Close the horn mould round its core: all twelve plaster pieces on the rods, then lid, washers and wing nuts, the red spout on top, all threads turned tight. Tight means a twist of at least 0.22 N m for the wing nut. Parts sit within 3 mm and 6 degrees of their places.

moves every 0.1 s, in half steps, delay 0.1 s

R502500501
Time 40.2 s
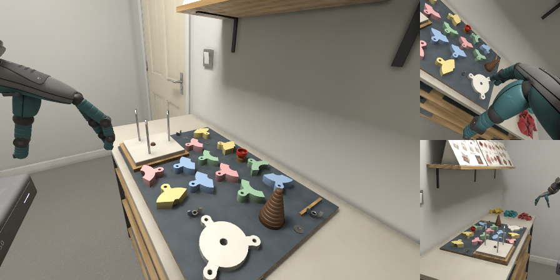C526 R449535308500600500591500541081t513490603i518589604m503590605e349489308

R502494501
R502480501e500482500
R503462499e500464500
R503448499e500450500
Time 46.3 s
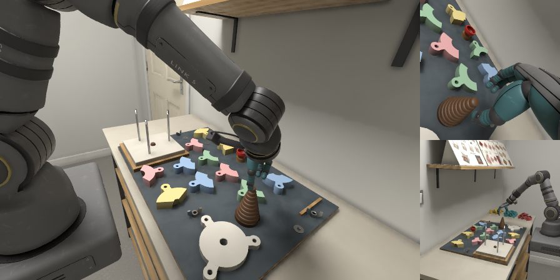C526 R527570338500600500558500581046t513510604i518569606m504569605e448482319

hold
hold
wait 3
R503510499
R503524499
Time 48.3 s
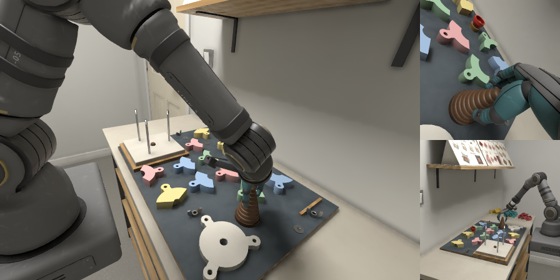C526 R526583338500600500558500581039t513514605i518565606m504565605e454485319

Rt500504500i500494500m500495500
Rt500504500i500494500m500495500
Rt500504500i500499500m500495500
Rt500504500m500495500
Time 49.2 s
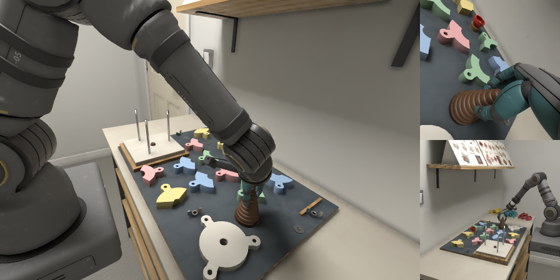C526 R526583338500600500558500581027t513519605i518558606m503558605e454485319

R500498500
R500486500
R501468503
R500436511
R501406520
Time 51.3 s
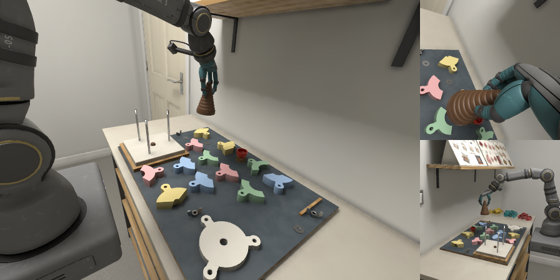C526 R494535409501600499546500589025t513519604i518557606m503557605e432478327

R350500546502484501500
R347500530500482500500
R356508512499482502500
R376518500499484502500
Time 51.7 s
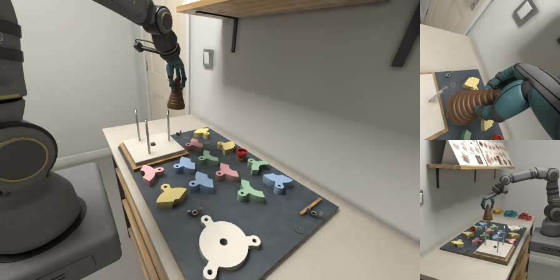C526 R466535419501600500537500593025t513519604i518557606m503557605e425476324

R409538493499488502500
R439558492500490500500
R468576494
R486586497
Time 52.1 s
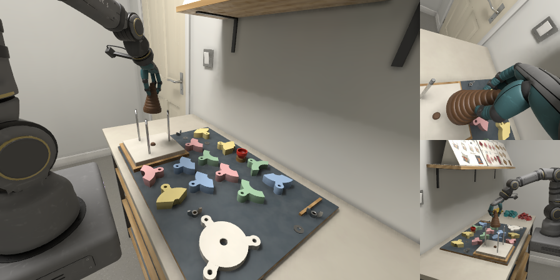C526 R447542419501600500528500596025t513519604i518557606m503557605e422476320

R497592497
R501594498
R503588499
R503578499
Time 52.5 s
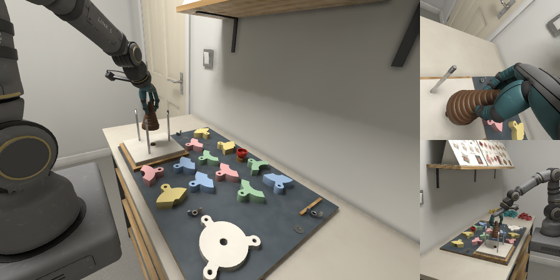C526 R445559419501600500527500596025t513519604i518557606m503557605e424476325

R503558497
R501538498
R501518498
hold
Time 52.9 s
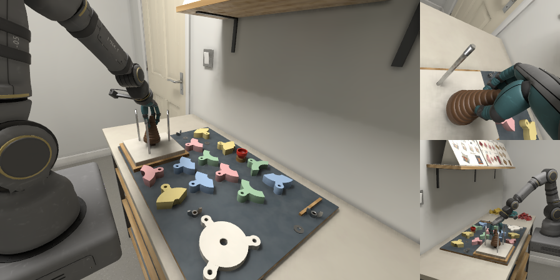C526 R445571419500600500527500596025t513519604i518557606m503557605e426478331

hold
hold
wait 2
R504496500
hold
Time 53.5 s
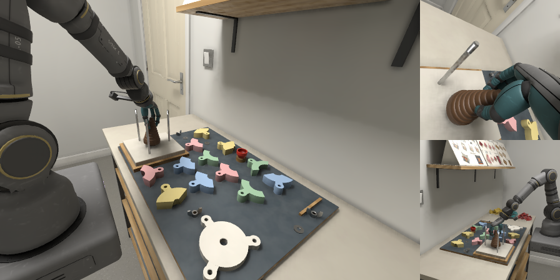C526 R445572419501600500527500596025t513519604i518557606m503557605e426478331

hold
R501498498
hold
hold
R501500498501500498500
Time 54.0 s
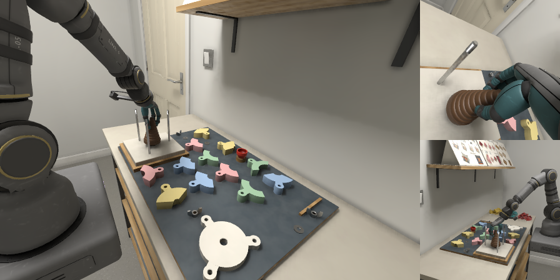C526 R445572419501600500527500596025t513519604i518557606m503557605e426478331

R501502498501500496500
R499506497501500492500
R497510497502500490500
R496512499502500490500
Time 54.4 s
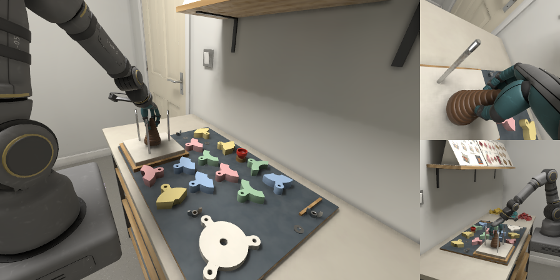C526 R445573419504600500527499596025t513519604i518557606m503557605e425478332

R498514499
R500510500
R503508499
hold
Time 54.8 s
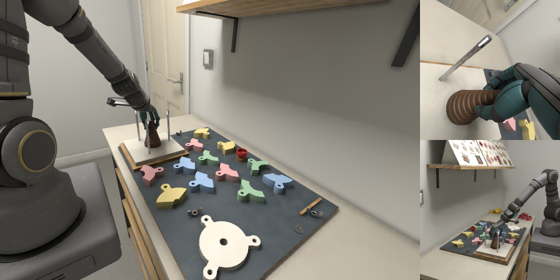C526 R444575419507600501527497596025t513519604i518557606m503557605e422479334

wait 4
R501500498
hold
hold
hold
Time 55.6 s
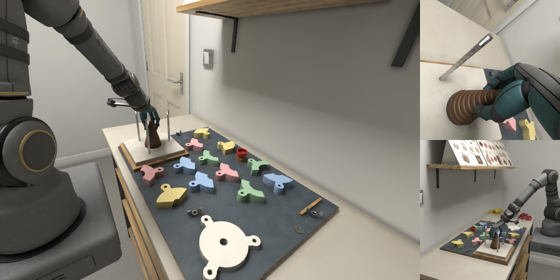C526 R444576418507600501527497596025t513519604i518557606m503557605e421479334

R503502499t501514497i499489497m501496499
R503504499t500505499i500496499m500498499
R503502499t500499500i500501500m500501500
R501496496t500499500i500501500
R503482497t500498500i500502500m500502500
R503462499t500498500i500502500m500503500
R502432501t500495500i500507500m500506500
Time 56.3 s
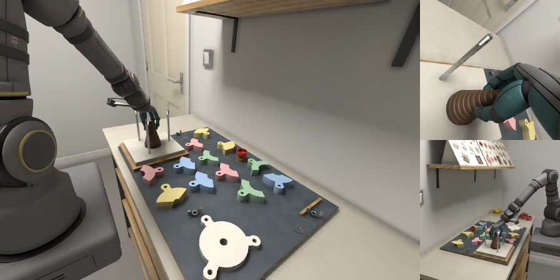C526 R444575418507600501527497596030t513517604i518560606m503559605e422479333

R500412500t500492500i500509499m500509500
R501418498t500494500
R501438498t500497500
R503468499i500501500
